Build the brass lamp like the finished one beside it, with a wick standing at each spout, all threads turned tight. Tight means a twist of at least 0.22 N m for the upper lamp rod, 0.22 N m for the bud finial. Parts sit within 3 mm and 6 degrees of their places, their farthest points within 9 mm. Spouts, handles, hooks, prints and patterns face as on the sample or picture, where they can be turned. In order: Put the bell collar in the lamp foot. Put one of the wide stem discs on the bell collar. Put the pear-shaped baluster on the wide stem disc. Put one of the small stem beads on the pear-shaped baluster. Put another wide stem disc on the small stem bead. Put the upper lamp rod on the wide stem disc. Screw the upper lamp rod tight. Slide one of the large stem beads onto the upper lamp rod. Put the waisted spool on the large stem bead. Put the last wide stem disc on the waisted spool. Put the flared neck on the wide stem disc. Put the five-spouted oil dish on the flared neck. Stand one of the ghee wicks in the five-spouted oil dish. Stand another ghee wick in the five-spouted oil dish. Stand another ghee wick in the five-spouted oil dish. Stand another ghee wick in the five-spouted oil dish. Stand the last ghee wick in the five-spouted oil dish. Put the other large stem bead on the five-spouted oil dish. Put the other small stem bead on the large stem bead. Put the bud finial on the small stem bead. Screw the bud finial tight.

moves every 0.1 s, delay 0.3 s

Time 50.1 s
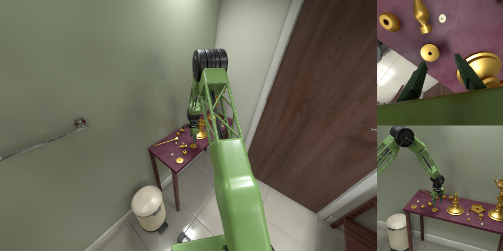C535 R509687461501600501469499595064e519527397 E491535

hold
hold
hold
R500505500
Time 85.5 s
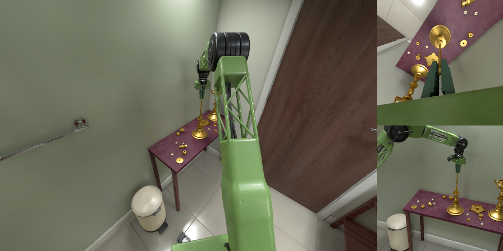C535 R525611497500600500403500474007e533514387 E491535

R500500500500468500500
R500500500500461500500
R500500500500460500500
R500500500500460500500
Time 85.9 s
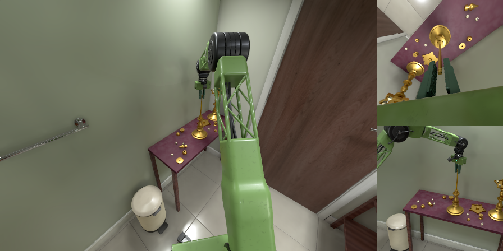C535 R525611497500600500410500456017e533514387 E491535

R500500500500459500500
R500500500500459500500
R500500500500459500500
R500500500500459500500
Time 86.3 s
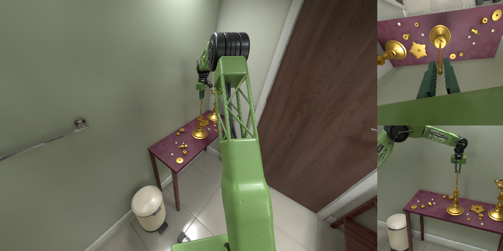C535 R525611497500600500452500412017e533514387 E491535

R500500499500459500500
R500500499500460500500
R500500500500460500500
R500500501500459500500
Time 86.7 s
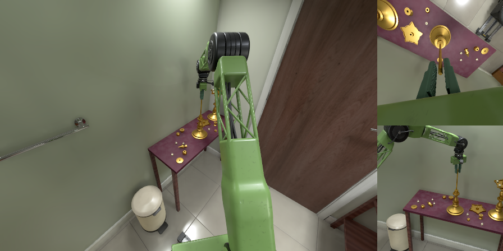C535 R525611497500600500512500401017e533514387 E491535

R500500500500459500500
R500500500499459500500
R500500500499459500500
R500501500500459500500
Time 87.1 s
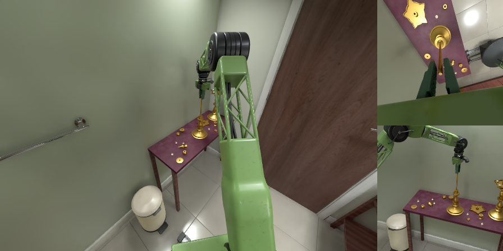C535 R525611497500600500568500427017e533514387 E491535

R500499499500460500500
R500500500500460500500
R500501501500459500500
R500500500500459500500
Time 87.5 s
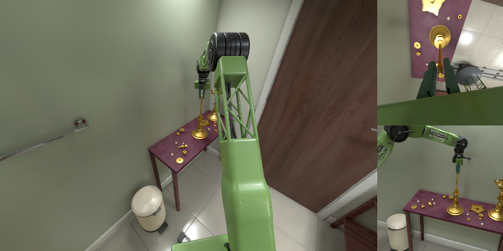C535 R525611497500600500598500480017e533514387 E491535

R500499500500459500500
R500500500500459500500
R500500500500459500500
R500500500500460500500
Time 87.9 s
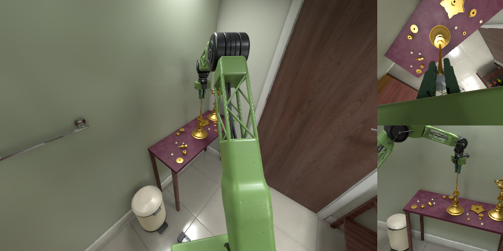C535 R525611497500600500591500541017e533514387 E491535

R500500500500460500500
R500500500500459500500
R500500500500459500500
R500500500500459500500
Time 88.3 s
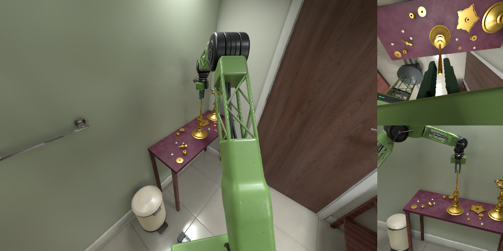C535 R525611497500600500550500587017e533514387 E491535

R500500500500459500500
R500500500500459500500
R500500500500459500500
R500500500500460500500
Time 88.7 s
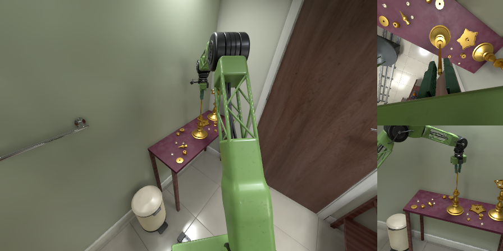C535 R525611497500600500489500599017e533514387 E491535

R500500500500460500500
R500500500500459500500
R500500500500459500500
R500500500500459500500
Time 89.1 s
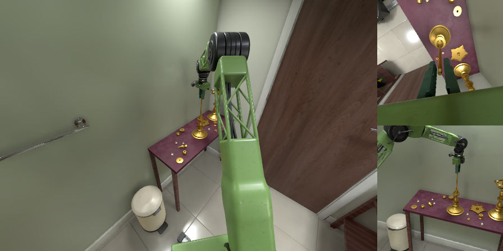C535 R525611497500600500434500575017e533514387 E491535

R500500500500464500500
R500500500500480500500
hold
hold
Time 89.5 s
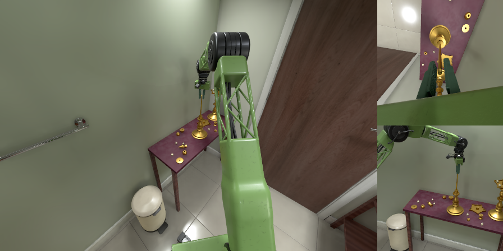C535 R525611497500600500402500522017e533514387 E491535

R500500500500500500483
hold
hold
hold
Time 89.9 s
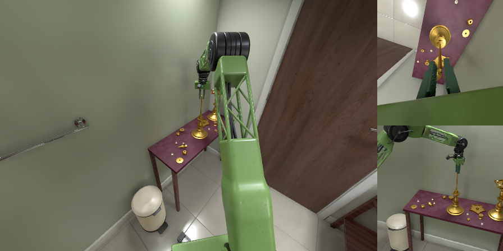C535 R525611497500600500401500511017e533514387 E491535

R500500500500501500500
R500500500500513500500
R500500500500529500500
R500500500500538500500
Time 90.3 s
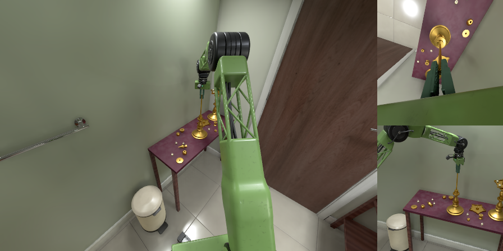C535 R525611497500600500401500511007e533514387 E491535

R500500500500541500500
R500500500500541500500
R500500500500541500500
R500500500500541500500
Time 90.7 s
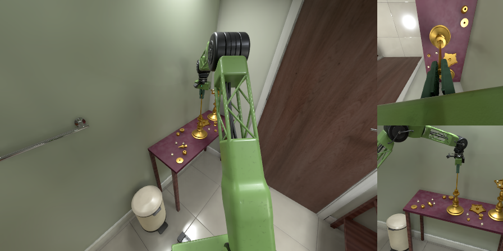C535 R525611497500600500415500553007e533514387 E491535

R500500500500540500500
R500500500500540500500
R500500500500541500500
R500500500500541500500
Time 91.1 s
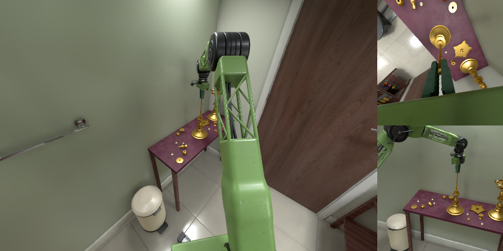C535 R525611497500600500463500593007e533514387 E491535

R500500500500541500500
R500500500500541500500
R500500500500541500500
R500500500500541500500
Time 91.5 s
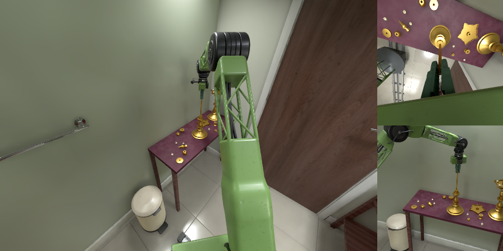C535 R525611497500600500524500597007e533514387 E491535

R500500500500540500500
R500500500500540500500
R500500500500541500500
R500500500500541500500
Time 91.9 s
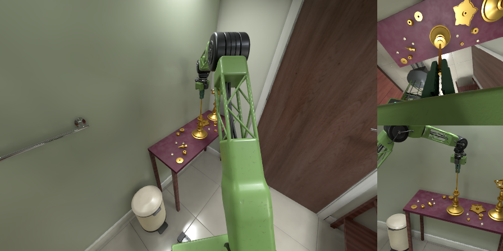C535 R525611497500600500576500565007e533514387 E491535

R500500500500541500500
R500500500500541500500
R500500500500541500500
R500500500500541500500
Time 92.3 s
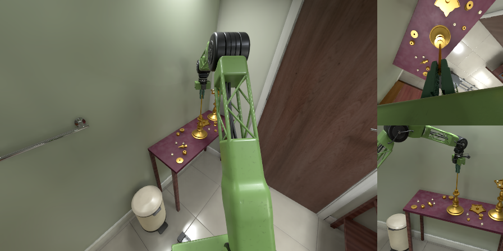C535 R525611497500600500600500508007e533514387 E491535

R500500500500540500500
R500500500500540500500
R500500500500541500500
R500500500500541500500
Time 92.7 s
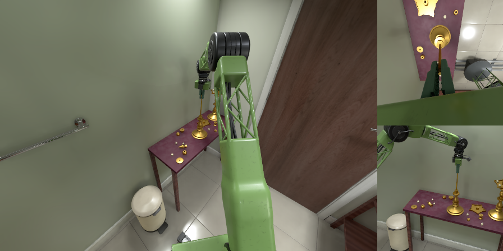C535 R525611497500600500585500448007e533514387 E491535

R500500500500541500500
R500500500500541500500
R500500500500541500500
R500500500500541500500
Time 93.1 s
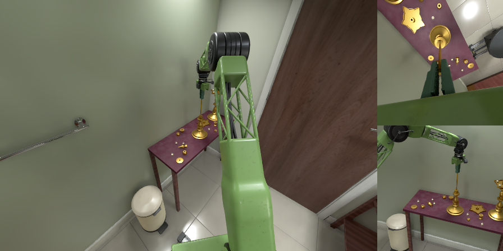C535 R525611497500600500539500408007e533514387 E491535

R500500500500540500500
R500500500500540500500
R500500500500541500500
R500500500500541500500
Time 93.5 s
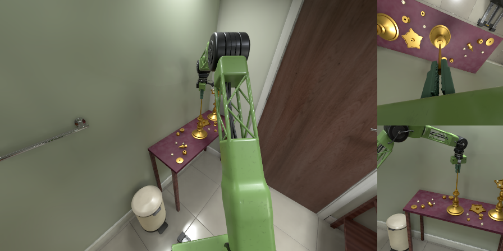C535 R525611497500600500478500402007e533514387 E491535

R500500500500541500500
R500500500500541500500
R500500500500539500500
R500500500500525500500
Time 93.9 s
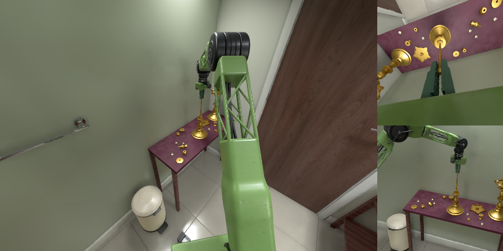C535 R525611497500600500425500434007e533514387 E491535

R500500500500509500500
hold
hold
R500500500500499500510
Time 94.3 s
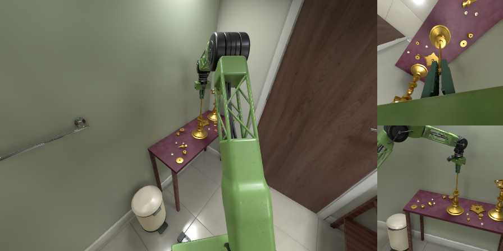C535 R525611497500600500404500474007e533514387 E491535

R500500500500496500500
R500500500500482500500
R500500500500468500500
R500500500500461500500
R500500500500459500500
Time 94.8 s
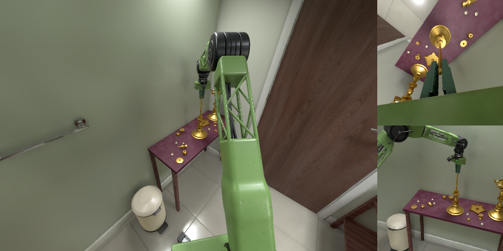C535 R525611497500600500404500472014e533514387 E491535

R500500500500459500500
R500500500500460500500
R500500500500460500500
R500500500500459500500
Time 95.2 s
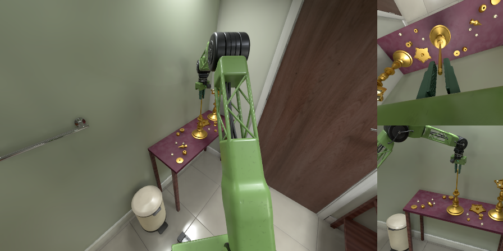C535 R525611497500600500433500426017e533514387 E491535

R500500500500459500500
R500500500500459500500
R500500500500459500500
R500500500500459500500
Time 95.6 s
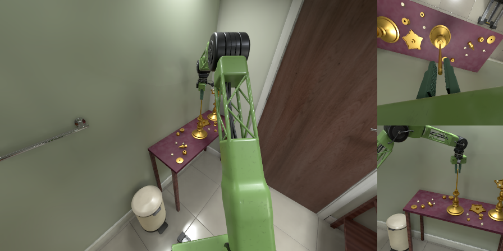C535 R525611497500600500489500401017e533514387 E491535

R500500500500460500500
R500500500500460500500
R500500500500459500500
R500500500500459500500
